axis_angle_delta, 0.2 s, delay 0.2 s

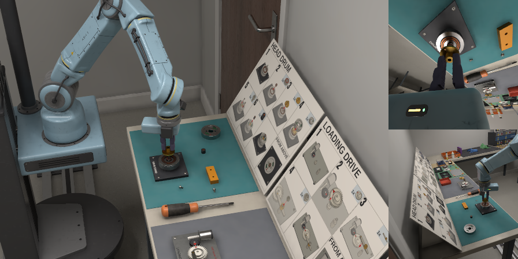R 359 -377 887, 1 0 -100, 93 -37 1, 14. Base. Camera 118 -1781 2006, 17 78 -60, 97 -23 -2

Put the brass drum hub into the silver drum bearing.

position: 0.0 0.0 -1.0; rotation: -0.63 -0.66 0.40 0.1; gripper: 0.0
base: 0.0 0.0 0.0
